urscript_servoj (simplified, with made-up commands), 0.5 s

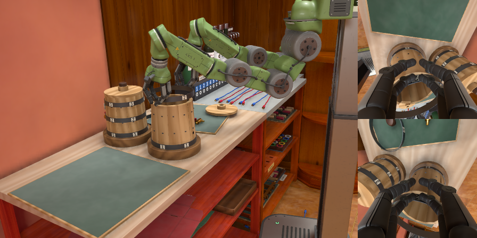R joints -40 35 60 30 48 -139 -83, 563 173 259, 28 12 -95, -96 14 -26, 5, tips 18 -10 147, 18 11 147, -18 11 146, -18 -11 147. L joints 30 35 63 27 92 -163 -136, 598 412 260, 22 -20 -95, 96 -14 25, 5, tips 19 10 146, 18 -10 147, -18 -11 147, -18 10 146. Torso joints 712. Base. Camera 88 1606 643, 31 -89 -34, -95 -32 -5
right: servoj([-0.6899, 0.6158, 1.0524, 0.5226, 0.8375, -2.4216, -1.4435])
right: rq_move(245)
right: set_thumb([0.018, -0.010, 0.147])
right: set_index([0.018, 0.011, 0.147])
right: set_middle([-0.018, 0.011, 0.146])
right: set_ring([-0.018, -0.011, 0.147])
left: servoj([0.5203, 0.6034, 1.1023, 0.4752, 1.6131, -2.8525, -2.3723])
left: rq_move(246)
left: set_thumb([0.019, 0.010, 0.146])
left: set_index([0.018, -0.010, 0.147])
left: set_middle([-0.018, -0.011, 0.147])
left: set_ring([-0.018, 0.010, 0.146])
set_torso([0.712])
set_base([0.000, 0.000, 0.0000])

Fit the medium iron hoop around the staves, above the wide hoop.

right: servoj([-0.6933, 0.6181, 1.0483, 0.5278, 0.8377, -2.4072, -1.4440])
right: rq_move(244)
right: set_middle([-0.018, 0.009, 0.146])
right: set_ring([-0.018, -0.010, 0.147])
left: servoj([0.5163, 0.5959, 1.1103, 0.4743, 1.6199, -2.8505, -2.3717])
left: set_index([0.018, -0.011, 0.146])
left: set_middle([-0.018, -0.012, 0.147])
left: set_ring([-0.018, 0.011, 0.146])
set_base([0.000, 0.000, -0.0005])
